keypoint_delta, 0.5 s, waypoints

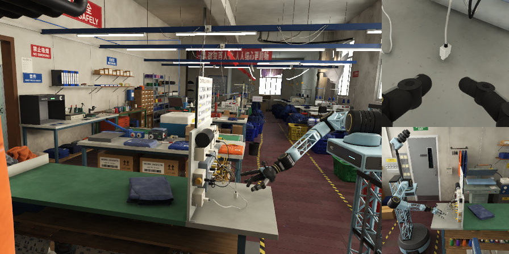R 400 622 1632, -81 55 -21, -28 -4 96, 36, tips 0 -30 176, 30 124 157, 0 28 178, -30 125 157. Base. Camera 702, 0 15 99, 100 -3 0

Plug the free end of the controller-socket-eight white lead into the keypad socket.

R447533570556482425516479391t500500500i500500501m500500500r500501500 B500500500
